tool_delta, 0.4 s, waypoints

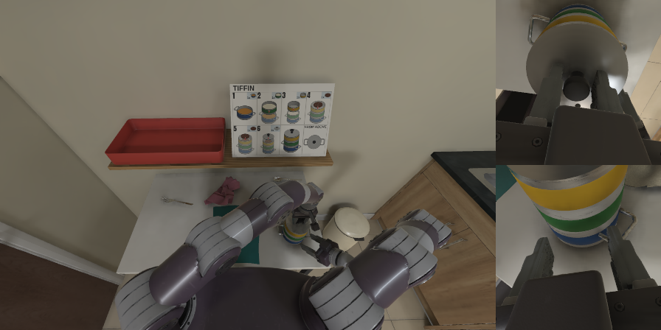R 278 867 304, -54 56 63, 76 1 65, 60. L 230 788 372, 0 100 1, 100 0 0, 33. Base. Head 0 48. Camera 944, 0 74 67, 100 0 0

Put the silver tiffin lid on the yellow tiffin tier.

R500501501500500500500 L499499504501499500501 B500500500
